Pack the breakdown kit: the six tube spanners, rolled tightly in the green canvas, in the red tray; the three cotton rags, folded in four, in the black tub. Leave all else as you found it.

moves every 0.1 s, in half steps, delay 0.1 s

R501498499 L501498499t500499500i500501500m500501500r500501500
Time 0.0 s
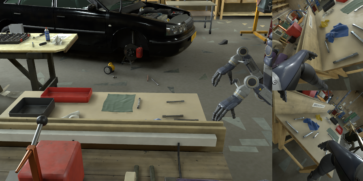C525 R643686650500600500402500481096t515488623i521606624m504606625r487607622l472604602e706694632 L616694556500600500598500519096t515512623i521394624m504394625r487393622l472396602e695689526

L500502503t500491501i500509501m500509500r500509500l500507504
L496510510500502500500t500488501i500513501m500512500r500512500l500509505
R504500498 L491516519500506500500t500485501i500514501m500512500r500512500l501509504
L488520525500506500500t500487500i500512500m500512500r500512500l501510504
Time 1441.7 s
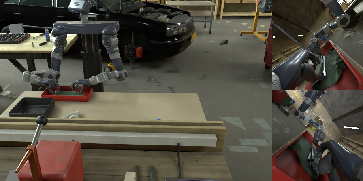C525 R345724712553581476584446501027t515526624i524568625m506568625r490540566l479539559e321720787 L385724711444581483583555489026t515474624i523433625m506432625r490460566l479461560e469720778

hold
hold
hold
hold
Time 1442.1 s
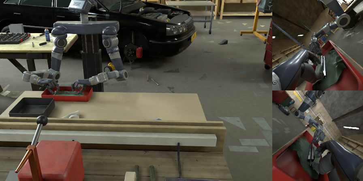C525 R345724712553581476584446501027t515526624i524568625m506568625r490540566l479539559e321720787 L385724711444581483583555489026t515474624i523433625m506432625r490460566l479461560e469720778

hold
hold
hold
hold
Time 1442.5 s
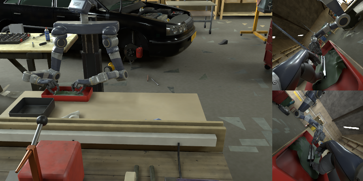C525 R345724712553581476584446501027t515526624i524568625m506568625r490540566l479539559e321720787 L385724711444581483583555489026t515474624i523433625m506432625r490460566l479461560e469720778

hold
hold
hold
hold
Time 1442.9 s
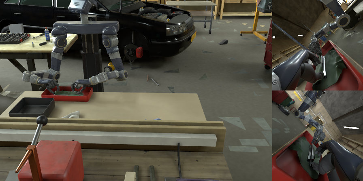C525 R345724712553581476584446501027t515526624i524568625m506568625r490540566l479539559e321720787 L385724711444581483583555489026t515474624i523433625m506432625r490460566l479461560e469720778

hold
hold
hold
hold
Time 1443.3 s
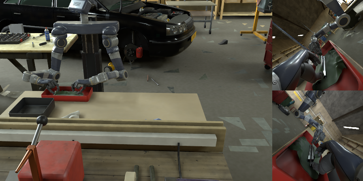C525 R345724712553581476584446501027t515526624i524568625m506568625r490540566l479539559e321720787 L385724711444581483583555489026t515474624i523433625m506432625r490460566l479461560e469720778

hold
hold
hold
hold
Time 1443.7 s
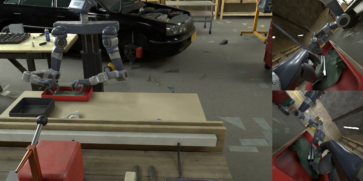C525 R345724712553581476584446501027t515526624i524568625m506568625r490540566l479539559e321720787 L385724711444581483583555489026t515474624i523433625m506432625r490460566l479461560e469720778

hold
hold
hold
hold
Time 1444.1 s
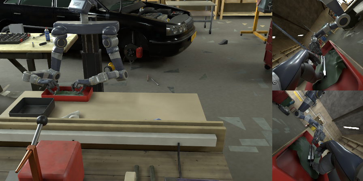C525 R345724712553581476584446501027t515526624i524568625m506568625r490540566l479539559e321720787 L385724711444581483583555489026t515474624i523433625m506432625r490460566l479461560e469720778

hold
hold
hold
hold
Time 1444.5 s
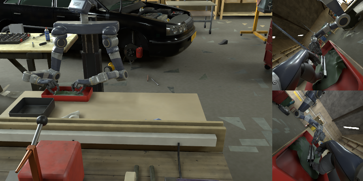C525 R345724712553581476584446501027t515526624i524568625m506568625r490540566l479539559e321720787 L385724711444581483583555489026t515474624i523433625m506432625r490460566l479461560e469720778

hold
hold
hold
hold
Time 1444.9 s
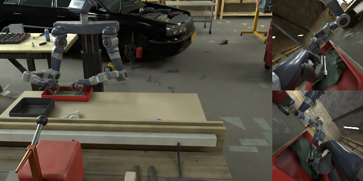C525 R345724712553581476584446501027t515526624i524568625m506568625r490540566l479539559e321720787 L385724711444581483583555489026t515474624i523433625m506432625r490460566l479461560e469720778

hold
hold
R495496506503500500500 L509496502503500500500
R486494509506500500500 L516494504507500498500
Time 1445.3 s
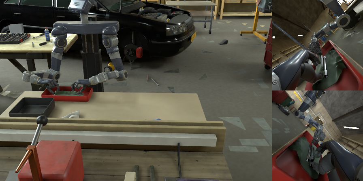C525 R345724712553582477584446500027t515526624i524568625m506568625r490540566l479539559e321720787 L385724712444581484583555489026t515474624i523433625m506432625r490460566l479461560e469720778

R479492508508498500500 L523492502510500498500
R476490505510498498500 L525492499510502498500
R476486500508496500500e463484487 L527492495510504498500
R476486494507494501500e448478485 L524490492508506500500
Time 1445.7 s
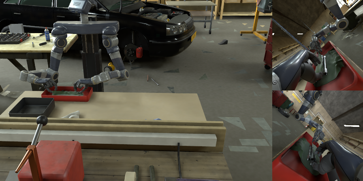C525 R339722713554583483584445498027t515526624i524568625m506568625r490540566l479539559e316718785 L391723711445583490583554492026t515474624i523433625m506432625r490460566l479461560e472718775

R476486491508492500500e444472484 L522488488508506500500
R478486488508492500500e447470481 L522488485507508498500
R484488482507494501500e457472479 L516490480506506500500
R489490479e465474479 L509494476506504500500
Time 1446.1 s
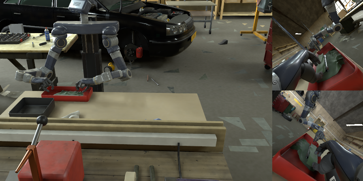C525 R335719710554583491584445500027t515526624i524568625m506568625r490540566l479539559e305712781 L395721708445584498583554491026t515474624i523433625m506432625r490460566l479461560e478715768

R493492475504498501500e471476479 L505496472503504500500
R496494475e475476474 L502496472503502500500
R499494475501498501500e481478474 L502498472503502500500
R498494473503498503500 L502498472503502500500
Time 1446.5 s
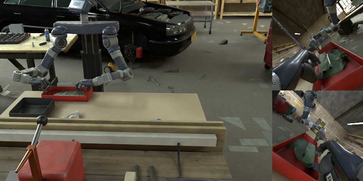C525 R333718704554584494584446499027t515526624i524568625m506568625r490540566l479539559e299706776 L395720701446584501583554490026t515474624i523433625m506432625r490460566l479461560e480711759

R498494473 L502498472503502500500
R499494475501498501500 L502496472503502500500
R499494475503498503500 L502496472
R496494475 L502498472501502501500
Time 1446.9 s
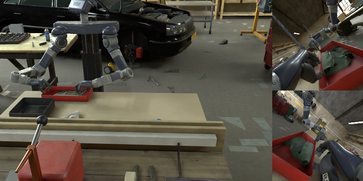C525 R333717698553585497585447499027t515526624i524568625m506568625r490540566l479539559e297702769 L395720694446584504583554490026t515474624i523433625m506432625r490460566l479461560e479707752

R498494476501498501500 L499498475503504500500
R501494479501498501500 L500498476e500478467
R499496483501500501500 L502500483
R498496490501500501500 L501500490500500500500
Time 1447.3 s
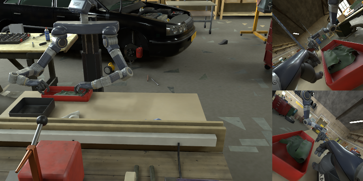C525 R332716693552586499586448499027t515526624i524568625m506568625r490540566l479539559e296699763 L395720689446584507583554490026t515474624i523433625m506432625r490460566l479461560e479703746

L501498496
R501498501
hold
hold
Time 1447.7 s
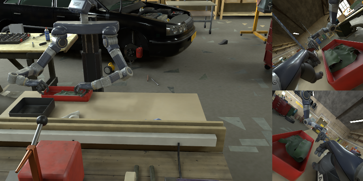C525 R332716693552586500586448499027t515526624i524568625m506568625r490540566l479539559e296698763 L395719688446584507583554489026t515474624i523433625m506432625r490460566l479461560e479703746

hold
hold
hold
hold
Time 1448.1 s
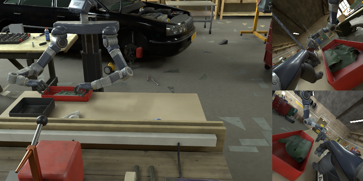C525 R332716693552586500586448499027t515526624i524568625m506568625r490540566l479539559e296698763 L395719688446584507583554490026t515474624i523433625m506432625r490460566l479461560e479703746

hold
hold
hold
hold
